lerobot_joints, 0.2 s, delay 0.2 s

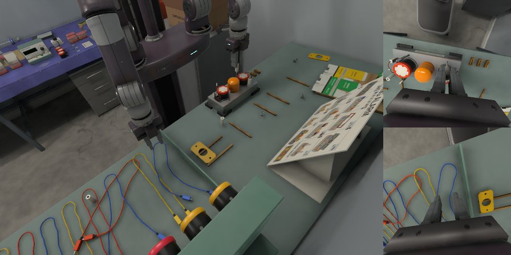R joints 22 18 36 101 0 25 -16, 377 -319 101, 0 0 -100, 10 99 0, 29. L joints 0 0 36 126 0 19 0, 301 189 139, -1 0 -100, 1 100 0, 13. Torso joints 766. Base. Camera 805 -417 618, -56 34 -75, 64 76 -13
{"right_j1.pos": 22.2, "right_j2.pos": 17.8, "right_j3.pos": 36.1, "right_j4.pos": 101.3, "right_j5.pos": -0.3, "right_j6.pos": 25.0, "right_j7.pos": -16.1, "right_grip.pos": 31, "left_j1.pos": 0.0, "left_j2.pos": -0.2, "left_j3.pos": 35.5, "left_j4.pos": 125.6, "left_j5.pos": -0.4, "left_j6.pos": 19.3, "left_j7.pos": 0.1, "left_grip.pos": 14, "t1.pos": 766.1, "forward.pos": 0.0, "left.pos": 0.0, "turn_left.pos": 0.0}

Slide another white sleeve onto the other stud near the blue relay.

{"right_j1.pos": 22.2, "right_j2.pos": 17.8, "right_j3.pos": 36.1, "right_j4.pos": 101.2, "right_j5.pos": -0.3, "right_j6.pos": 25.0, "right_j7.pos": -16.1, "right_grip.pos": 31, "left_j1.pos": 0.1, "left_j2.pos": 0.8, "left_j3.pos": 36.4, "left_j4.pos": 125.2, "left_j5.pos": -0.3, "left_j6.pos": 17.9, "left_j7.pos": -0.1, "left_grip.pos": 0, "t1.pos": 766.0, "forward.pos": -0.1, "left.pos": -0.1, "turn_left.pos": 0.0}
